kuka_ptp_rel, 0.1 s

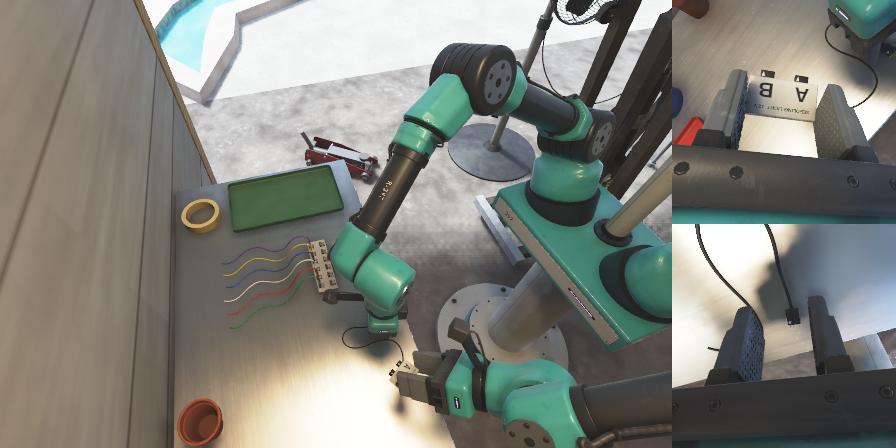R joints -16 56 80 156 -53 52, 653 30 30, -1 1 -100, -34 -94 0, 37. L joints 4 32 105 92 24 10, 658 162 135, 66 -56 -49, -75 -43 -51, 54. Camera 823 278 774, -19 -57 -80, -94 34 -2

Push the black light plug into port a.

R: PTP_REL {A1 0.23, A2 0.29, A3 0.13, A4 -0.20, A5 0.45, A6 0.04}
L: GRIP(43.9)
